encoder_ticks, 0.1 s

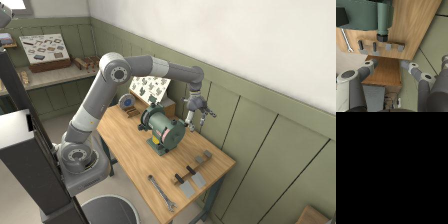R joints 13 27 4 83 -42 80 -31, 648 -182 268, 2 -29 -96, 99 10 -1, 62, tips 0 -50 176, 30 125 157, 0 35 178, -30 125 157. Torso joints 762. Base. Camera 34 -645 882, 52 62 -58, 79 -61 5
2197,2350,2098,2992,1565,2961,1692,62,0,-50,176,30,125,157,0,35,178,-30,125,157,762,0,0,2048

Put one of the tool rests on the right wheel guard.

2263,2431,2128,2923,1609,2952,1651,49,0,-38,176,30,125,156,0,33,178,-30,124,157,763,0,0,2048
